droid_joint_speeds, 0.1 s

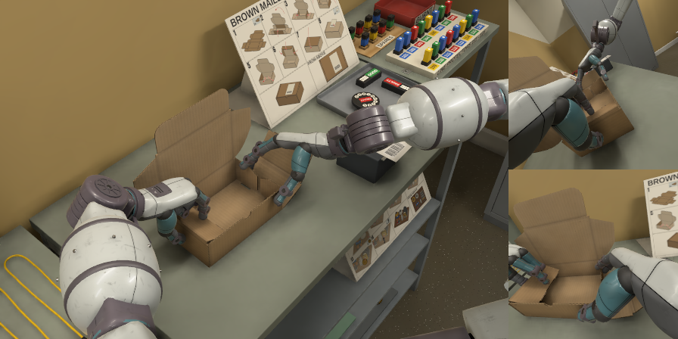R joints 70 50 -67 115 24 -45 102, 713 -50 65, 16 66 -73, 98 -21 2, 108, tips 27 10 155, 30 136 150, 4 139 149. L joints 87 43 -72 76 124 -64 -78, 763 141 60, -1 -31 -95, 5 95 -31, 28, tips 21 -24 153, 22 -90 155, 8 -54 93. Torso joints 467. Base. Camera 141 670 952, 48 -56 -68, -76 -65 0

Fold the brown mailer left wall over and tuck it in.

[0.00, 0.01, 0.00, 0.00, 0.00, 0.01, 0.00, 0.14, 0.000, 0.000, 0.000, 0.000, 0.000, 0.000, 0.000, 0.000, 0.000, -0.03, -0.01, 0.01, -0.05, 0.00, -0.02, -0.05, 1.00, 0.011, -0.079, -0.021, 0.021, 0.073, -0.023, 0.000, 0.000, 0.000, 0.000, 0.000, 0.000, 0.00]
